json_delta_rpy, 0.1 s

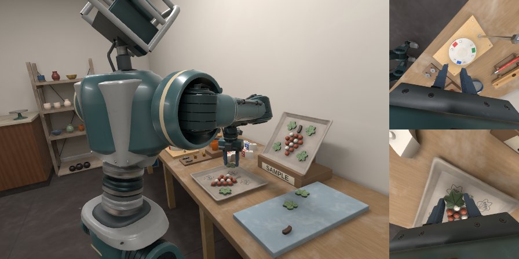R 527 3 57, -1 1 -100, 27 -96 -1, 45. L 591 460 222, 1 -1 -100, 99 17 1, 30. Base. Camera -326 -569 528, 70 66 -27, 66 -75 -8

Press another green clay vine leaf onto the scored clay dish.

{"right": {"position": {"x": 0.2, "y": 0.0, "z": -3.8}, "grip": 0.38}}
